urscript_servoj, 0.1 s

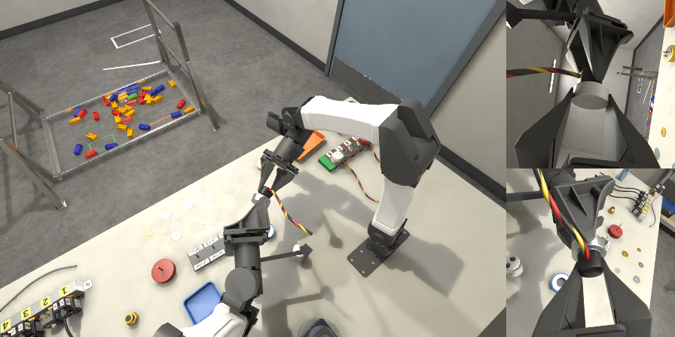R joints 9 12 101 72 28 48, 314 -95 201, -17 86 -47, 74 43 51, 27. L joints 64 8 153 -83 121 76, 293 -67 194, 83 -53 18, 22 2 -97, 44. Camera 68 84 752, 48 -29 -83, -60 -80 -7
servoj([0.1493, 0.2047, 1.7647, 1.2649, 0.4963, 0.8407]) # right
rq_move(162) # right
servoj([1.1198, 0.1373, 2.6732, -1.4486, 2.1065, 1.3271]) # left
rq_move(106) # left

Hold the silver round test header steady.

servoj([0.1370, 0.2079, 1.7623, 1.2635, 0.4968, 0.8388]) # right
rq_move(196) # right
servoj([1.1166, 0.1372, 2.6738, -1.4459, 2.1076, 1.3271]) # left
rq_move(140) # left
